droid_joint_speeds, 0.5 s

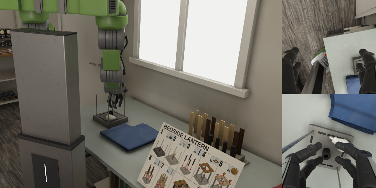R joints -22 11 30 57 140 119 -8, 525 -15 130, 1 1 -100, -98 17 0, 28, tips 18 -22 147, 18 22 147, -18 22 147, -18 -22 146. L joints 30 -4 85 36 110 160 -142, 470 423 339, 0 -1 -100, 75 -66 0, 126, tips 18 74 147, 18 -74 147, -18 -74 147, -18 74 147. Torso joints 841. Base. Camera -1012 -714 826, 89 30 -34, 34 -94 4

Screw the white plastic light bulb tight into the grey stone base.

[0.08, -0.14, 0.10, -0.03, 0.06, -0.08, -1.19, 0.74, 0.000, -0.005, 0.000, 0.000, 0.005, 0.000, 0.000, 0.004, 0.000, 0.000, -0.004, 0.000, 0.00, 0.01, -0.01, 0.00, 0.00, 0.00, 0.00, 0.00, 0.000, 0.000, 0.000, 0.000, 0.000, 0.000, 0.000, 0.000, 0.000, 0.000, 0.000, 0.000, 0.000, 0.000, 0.000, 0.000]
